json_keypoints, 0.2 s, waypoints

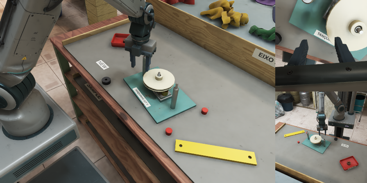R 498 -107 139, 1 0 -100, 34 -94 0, 52. Base. Camera 15 -579 661, 50 51 -70, 71 -70 0
{"arm": {"points": [497.3, -106.6, 259.1, 486.1, -72.7, 139.0, 510.8, -140.3, 139.2]}, "base": [0.0, 0.0, 0.000]}

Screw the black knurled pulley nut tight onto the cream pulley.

{"arm": {"points": [472.8, -62.2, 238.1, 453.7, -32.1, 118.0, 494.0, -91.6, 118.2]}}
